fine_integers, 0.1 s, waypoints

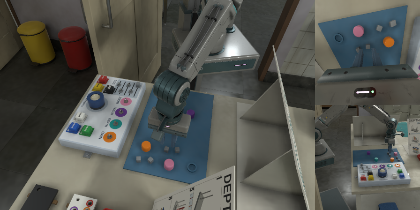R 569 -294 51, -1 1 -100, -46 -89 0, 23. Camera 959 -401 645, -67 12 -73, 17 99 1
56871,-29401,5116,-30467,7443,104,2337

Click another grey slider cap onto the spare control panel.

57162,-29388,4775,-30461,7415,23,2337
